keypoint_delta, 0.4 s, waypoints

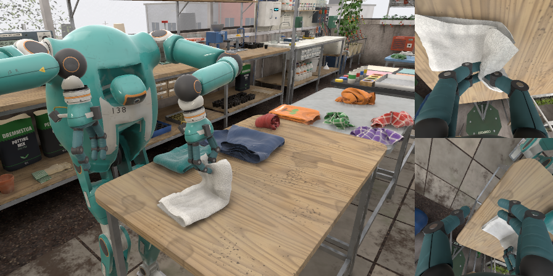R -295 341 668, 9 99 -10, 9 9 99, 50, tips 0 -34 145, 12 32 146, -12 33 147. L -1 414 751, 22 97 -9, 73 -11 68, 0, tips 0 6 142, 12 -8 144, -12 -9 145. Base. Camera 1317, 0 39 92, 100 1 0

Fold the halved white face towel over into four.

R500500500500500496501501505t500500500m500500500 L497501497502499500502499500t500484491i500514494m500514493 B500500500
